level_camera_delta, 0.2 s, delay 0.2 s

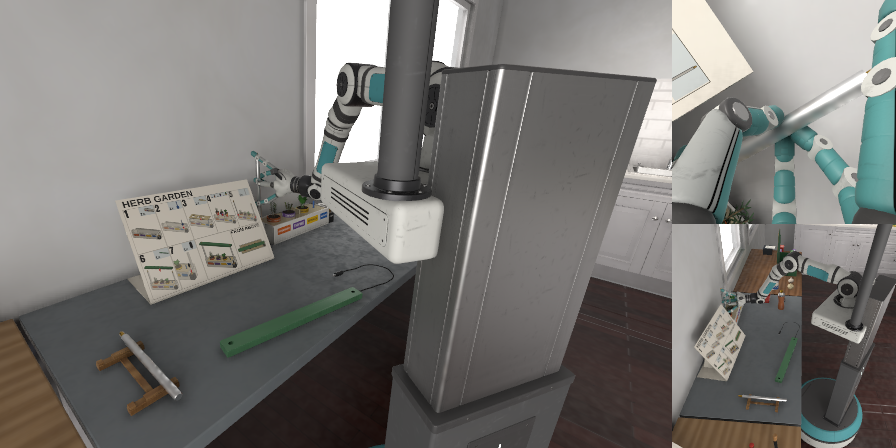R -278 290 1236, -92 0 39, 39 0 92, 11, tips 0 -14 146, 100 -33 140, 8 11 146, -7 11 145, -90 -29 145. Base. Camera 547, 1 35 94, 100 -4 0

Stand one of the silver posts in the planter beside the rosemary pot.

R499510500500500500501t500530476i500500500m497476486r503476485l500500500 B500500500
